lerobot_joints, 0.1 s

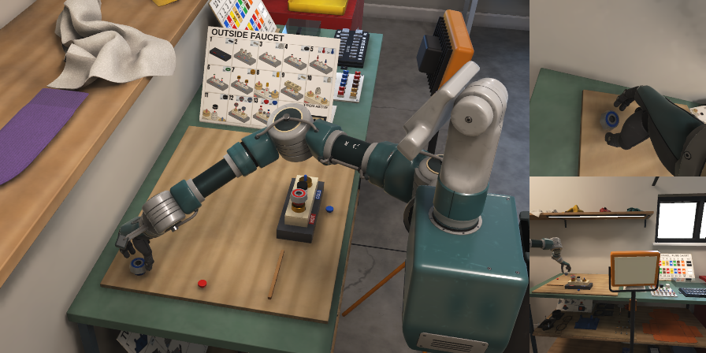R joints 87 32 -114 69 -125 58 -93, 705 -218 57, -1 -2 -100, 86 -51 0, 54, tips 15 13 125, 24 81 125, 7 81 125, -10 40 66, -22 39 59. Torso joints 789. Base. Camera 182 821 1152, 16 -78 -60, -98 -21 0
{"j1.pos": 87.0, "j2.pos": 31.6, "j3.pos": -113.8, "j4.pos": 68.8, "j5.pos": -124.8, "j6.pos": 57.7, "j7.pos": -92.9, "grip.pos": 56, "thumb_x.pos": 14.7, "thumb_y.pos": 12.6, "thumb_z.pos": 124.6, "index_x.pos": 24.1, "index_y.pos": 81.3, "index_z.pos": 125.1, "middle_x.pos": 6.7, "middle_y.pos": 81.4, "middle_z.pos": 125.4, "ring_x.pos": -10.1, "ring_y.pos": 40.2, "ring_z.pos": 65.8, "little_x.pos": -21.7, "little_y.pos": 39.5, "little_z.pos": 59.2, "t1.pos": 789.1, "forward.pos": 0.0, "left.pos": 0.0, "turn_left.pos": 0.0}

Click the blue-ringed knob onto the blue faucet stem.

{"j1.pos": 85.5, "j2.pos": 30.8, "j3.pos": -114.0, "j4.pos": 66.9, "j5.pos": -125.4, "j6.pos": 56.3, "j7.pos": -92.6, "grip.pos": 49, "thumb_x.pos": 14.7, "thumb_y.pos": 16.6, "thumb_z.pos": 124.6, "index_x.pos": 24.1, "index_y.pos": 77.3, "index_z.pos": 125.1, "middle_x.pos": 6.7, "middle_y.pos": 77.3, "middle_z.pos": 125.4, "ring_x.pos": -10.1, "ring_y.pos": 40.2, "ring_z.pos": 65.8, "little_x.pos": -21.0, "little_y.pos": 39.6, "little_z.pos": 58.7, "t1.pos": 789.2, "forward.pos": 0.0, "left.pos": 0.0, "turn_left.pos": 0.0}
